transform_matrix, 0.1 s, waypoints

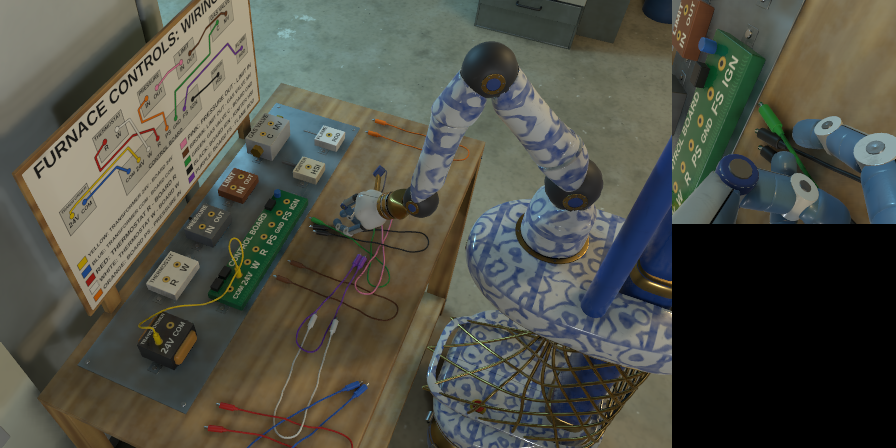R 527 110 884, 76 -7 -64, -64 5 -76, 24, tips 0 29 102, 14 8 146, -14 8 147. Base. Camera 127 1029 2071, 26 -58 -77, -91 -41 1
matrix: -0.083 -0.643 0.762 0.527 -0.997 0.049 -0.067 0.110 0.006 -0.764 -0.645 0.884; gripper: 0.024; thumb: 0.000 0.029 0.102; index: 0.014 0.008 0.146; middle: -0.014 0.008 0.147
base: 0.000 0.000 0.000

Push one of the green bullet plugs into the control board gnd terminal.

matrix: -0.083 -0.643 0.761 0.567 -0.997 0.050 -0.066 0.116 0.004 -0.764 -0.645 0.878; gripper: 0.025; index: 0.014 0.007 0.146; middle: -0.014 0.007 0.146
